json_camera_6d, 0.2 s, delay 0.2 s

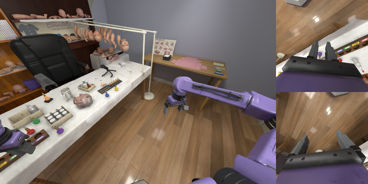R 223 121 597, 0 76 65, -97 16 -19, 94. L -512 272 423, 0 76 65, -97 16 -19, 26. Base. Head -14 40. Camera 675, 0 -76 -64
{"right": {"position": [0.223, 0.121, 0.597], "rotation": [0.242, 0.627, -0.740, -0.970, 0.156, -0.186], "gripper": 0.094}, "left": {"position": [-0.512, 0.272, 0.423], "rotation": [0.244, 0.626, -0.741, -0.970, 0.157, -0.187], "gripper": 0.026}, "base": [0.000, 0.000, 0.000], "head": [-0.246, 0.701]}

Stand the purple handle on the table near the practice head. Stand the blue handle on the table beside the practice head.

{"right": {"position": [0.224, 0.121, 0.598], "rotation": [0.243, 0.626, -0.741, -0.970, 0.156, -0.186], "gripper": 0.094}, "left": {"position": [-0.511, 0.271, 0.424], "rotation": [0.244, 0.625, -0.742, -0.970, 0.156, -0.187], "gripper": 0.026}, "base": [0.118, -0.004, -0.070], "head": [-0.246, 0.701]}
